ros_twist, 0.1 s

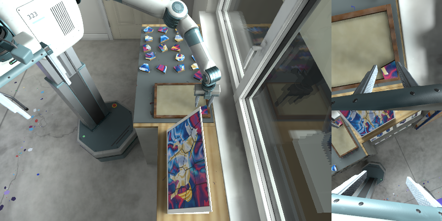R 459 -253 560, 0 0 -100, 0 -100 0, 128. L 740 298 54, 0 0 -100, 83 55 0, 60. Base. Camera 905 -302 1004, -29 40 -87, 81 58 0

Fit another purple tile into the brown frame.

right_twist: {linear: {x: 0.000, y: 0.000, z: 0.000}, angular: {x: 0.00, y: 0.00, z: 0.00}}
right_gripper: {position: 0.128}
left_twist: {linear: {x: -0.212, y: 0.172, z: 0.023}, angular: {x: -0.01, y: 0.01, z: -0.93}}
left_gripper: {position: 0.063}
cmd_vel: {linear: {x: 0.000, y: 0.000}, angular: {z: 0.00}}
